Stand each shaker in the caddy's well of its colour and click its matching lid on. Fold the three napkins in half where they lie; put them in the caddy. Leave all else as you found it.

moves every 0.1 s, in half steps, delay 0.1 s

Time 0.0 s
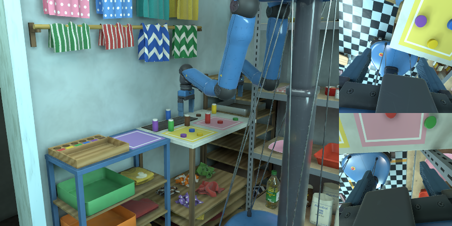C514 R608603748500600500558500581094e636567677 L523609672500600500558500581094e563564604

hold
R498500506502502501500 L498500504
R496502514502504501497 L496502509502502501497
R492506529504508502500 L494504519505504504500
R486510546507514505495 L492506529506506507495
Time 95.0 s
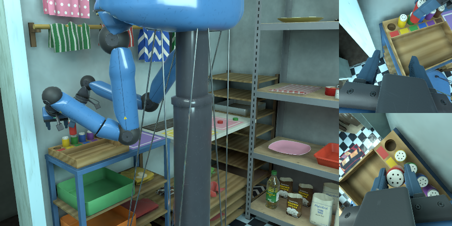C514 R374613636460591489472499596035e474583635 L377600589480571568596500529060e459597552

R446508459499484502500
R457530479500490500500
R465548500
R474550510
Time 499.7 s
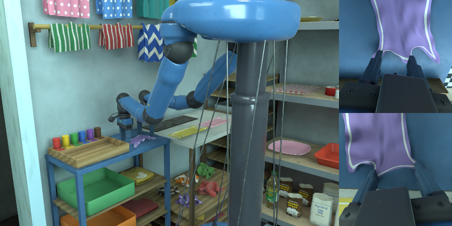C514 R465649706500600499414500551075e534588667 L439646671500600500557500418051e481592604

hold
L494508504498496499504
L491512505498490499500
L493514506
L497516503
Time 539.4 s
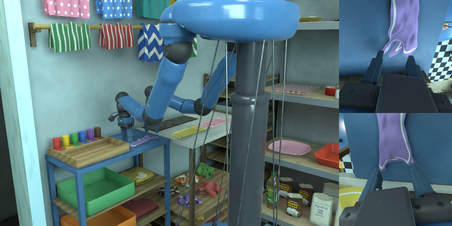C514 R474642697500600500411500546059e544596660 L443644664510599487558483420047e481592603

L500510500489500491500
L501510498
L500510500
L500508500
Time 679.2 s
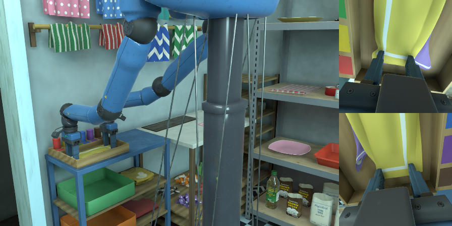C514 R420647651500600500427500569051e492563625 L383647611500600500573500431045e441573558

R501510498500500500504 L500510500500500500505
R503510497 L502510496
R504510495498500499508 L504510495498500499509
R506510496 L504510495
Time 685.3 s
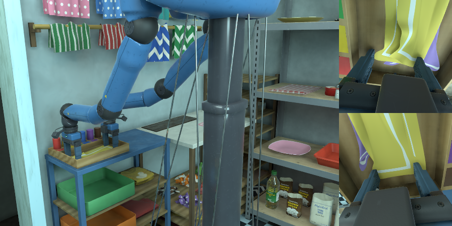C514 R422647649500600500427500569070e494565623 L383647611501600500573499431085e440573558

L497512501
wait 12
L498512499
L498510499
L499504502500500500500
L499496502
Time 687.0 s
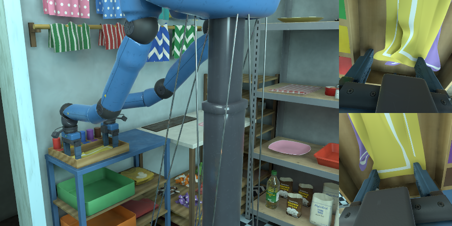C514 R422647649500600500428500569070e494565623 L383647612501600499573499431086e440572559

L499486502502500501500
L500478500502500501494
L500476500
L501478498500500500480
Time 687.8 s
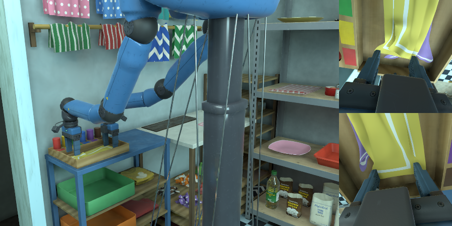C514 R422647649500600500427500569070e494565623 L385640610500600500573500431052e443575556

L512506488
L511510490
L507516494
L503520497
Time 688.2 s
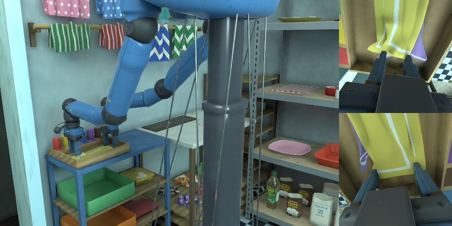C514 R422647649500600500427500569070e494565623 L387641608500600500573500431036e446577553

L500520500
L497520503
L497516503
L497516501498500499500
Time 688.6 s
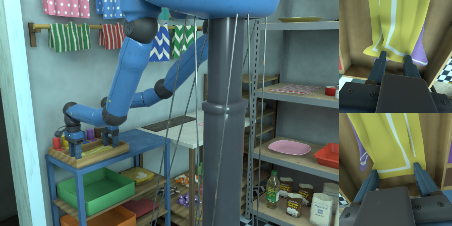C514 R422647649500600500427500569070e494565623 L388645607500600500573500431036e446577553

L499514502
L499510502
L500510500
L499512502499500497500
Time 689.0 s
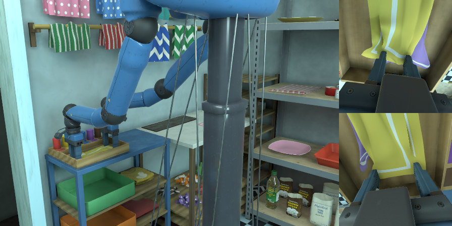C514 R422647649500600500427500569070e494565623 L387647608500600500573499431036e445577554

L497512503
L497512503500500500505
L497512503
L497512503500500500509
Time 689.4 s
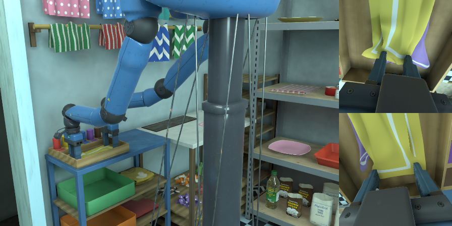C514 R422647649500600500427500569070e494565623 L387647608501600500573499431036e444576555

L496512505
L496512505498500499513
L497512501
L497512501500500500505
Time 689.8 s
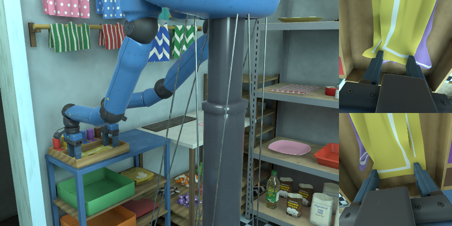C514 R422647649500600500428500569070e494565623 L386647609501600499573499431048e443575556

L497512503
L497512503498500499505
L497512503
L497512501
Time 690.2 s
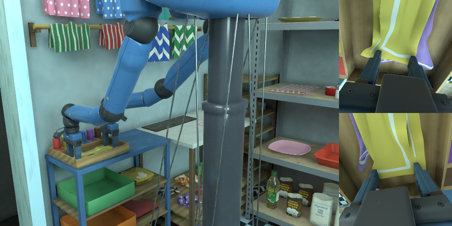C514 R422647649500600500428500569070e494565623 L386647610501600500573499431056e442575556

hold
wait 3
R501506498 L498508499
R499502497 L499502497500500500500
R498496499500500500500 L499498497
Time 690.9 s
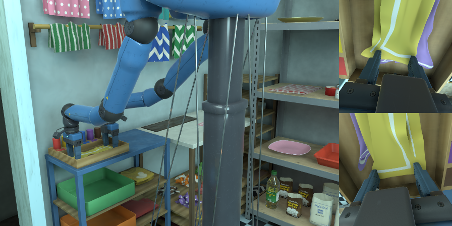C514 R422647649500600500428500569071e494565623 L385647610501600500572499431056e442575557

R498490499 L499492497
R500484500 L498484499
R503480499 L500478500
R503474499 L502474501
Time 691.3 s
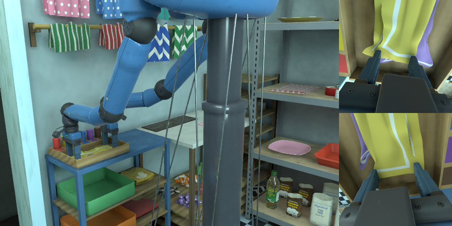C514 R421645649500600500428500569071e495566623 L385645610501600500572499431057e443575556

R500470500 L502470501
R500466500 L500466500
R500464500 L501464498
R500462500 L501462498
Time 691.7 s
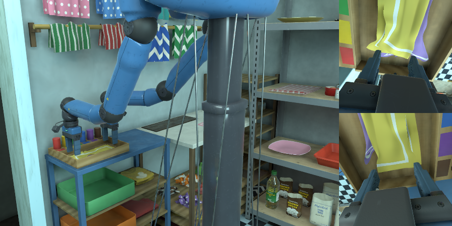C514 R422638649500600500428500569071e496568622 L385638610501600500572499431057e443575555

R500464500 L500464500
R500470500 L500470500
R500476500 L500476500
R500484500 L500484500
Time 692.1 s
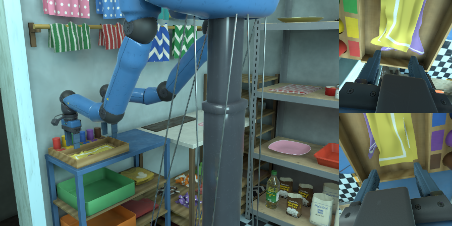C514 R422630649500600500428500569071e497568622 L385631609501600500572499431057e443575555

R501492498 L500492500
L500496500
hold
hold
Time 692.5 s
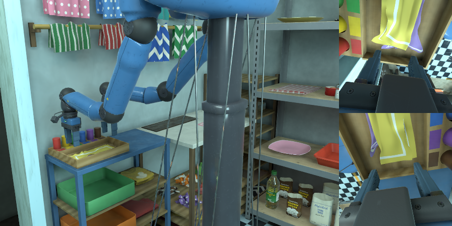C514 R422628649500600500428500569071e497568622 L385628609501600500572499431057e443575555

hold
R509500504500500500481 L507500503500500500495
R518500508 L519500506
R533500514 L536502513
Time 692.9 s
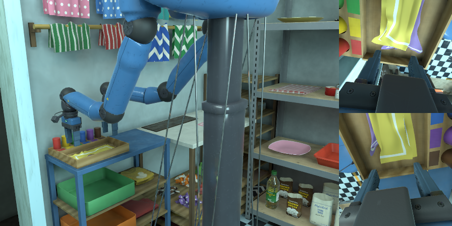C514 R423628649500600500428500569071e498569622 L386628610501600500572499431057e443575556

R548498519 L548500519500500500505
R567502527 L565500526
R580502532 L580500532
R587502536 L587502536
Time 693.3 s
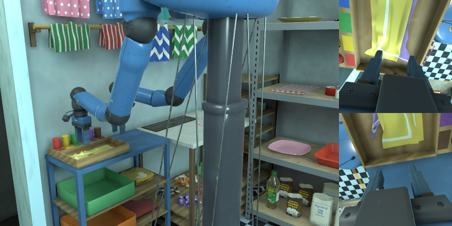C514 R435628654500600500428500569052e506574622 L398629615501600499572499431052e449578555

R589502536 L587502536
R588502534 L585500535
R583502534 L583500534
R583502534 L583502534
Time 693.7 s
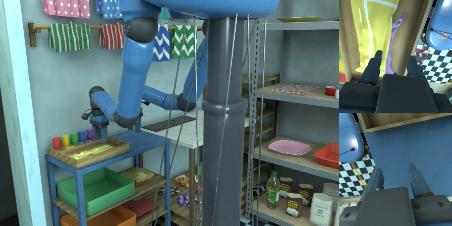C514 R455629662500600500427500569052e521581621 L418629623501600499573499431052e457580555

R583500534 L583502534
R585500535 L585502535
R585502535 L585502535502500501500
R585502535 L585502535
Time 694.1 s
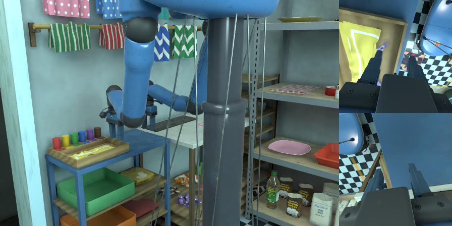C514 R473629670500600500427500569052e532584619 L436629631500600500573499431052e463581557

R587502536 L586500533
R587502536 L585500535
R582502533 L582500533
R571500528 L571500528
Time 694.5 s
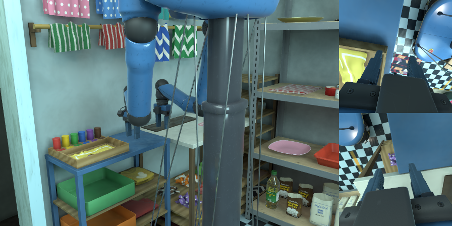C514 R493629678500600500428500569052e540586616 L456629639500600500573500431052e469580560

R554500521 L553500523
R535500515 L535500515
R518500508 L520500509
R507500503
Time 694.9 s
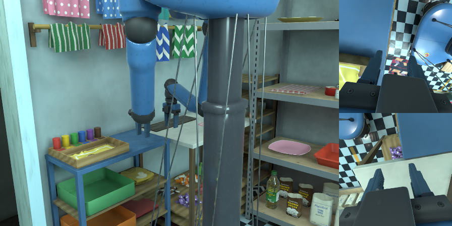C514 R503629682500600500428500569052e543586615 L466630643500600500573500431052e473579563

hold
hold
hold
hold
B500497500
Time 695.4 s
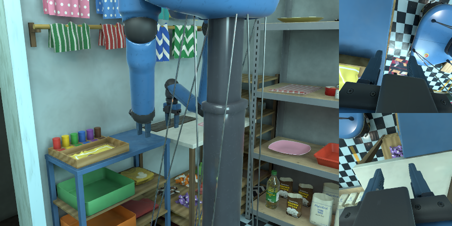C514 R504630683500600500428500569052e543586615 L467630643500600500573500431052e473579564

B500492500
R502500501 B499487500
B499482500
B499477500
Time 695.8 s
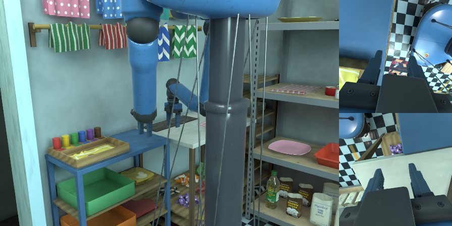C514 R507629685500600500428500569052e546586617 L469630646500600500572500431052e475579566

B499473500
L502500501 B498469499
B498464499
B498460500
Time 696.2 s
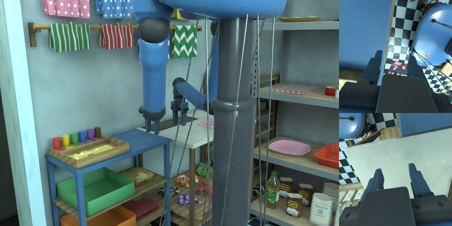C514 R516629694500600500428500569052e554586625 L479630655500600500572500431052e484579574

B498457500
B497453500
B497450500
B498448500
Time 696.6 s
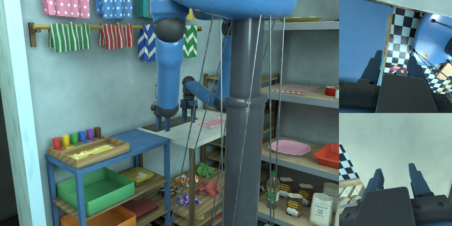C514 R531629708500600500428500569052e568586638 L494630669500600500572500431052e498579587

B498447499
B497445499
B497444500
B497443500
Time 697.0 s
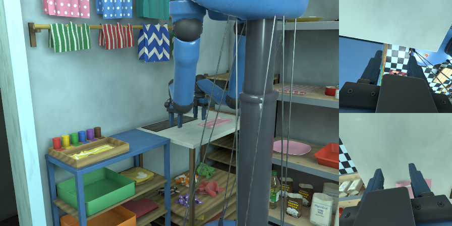C514 R549630725500600500428500569052e586586655 L511630686500600500572500431052e515579604

B497443500
B497443500
B497444499
B497445499
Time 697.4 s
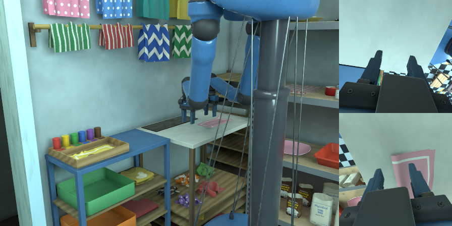C514 R567630743500600500428500569052e604586673 L530630704500600500572500431052e534579622

B498447500
B498450500
B497452500
B497455500
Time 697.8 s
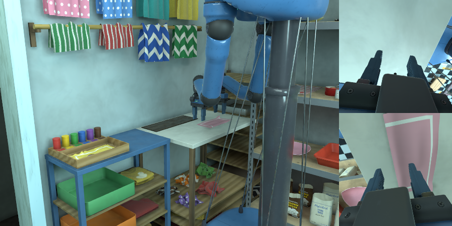C514 R584630759500600500428500569052e621586689 L547630720500600500572500431052e551579638

B498459500
B498463499
B498466499
B499470500
